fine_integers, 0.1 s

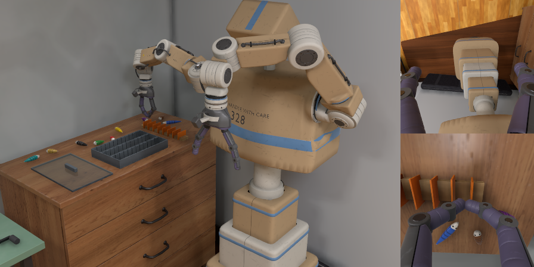R -137 -772 68, 0 1 -100, 2 -100 -1, 0, tips 0 -10 143, 0 4 142. L 401 81 294, 0 0 -100, 0 -100 0, 126, tips 0 75 146, 0 -74 147. Base. Camera 1336 832 856, -70 -60 -38, -65 76 0
-13704,-77196,6777,-31364,-247,-18,0,0,-983,14299,0,357,14212,40102,8082,29430,-31400,0,32,12610,0,7455,14602,0,-7403,14656,0,0,0

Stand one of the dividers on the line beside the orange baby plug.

-13972,-77365,6721,-31425,-178,86,1284,0,-1551,14606,0,1504,14687,40093,8123,29431,-31403,0,24,12610,0,7455,14602,0,-7403,14656,1,1,2
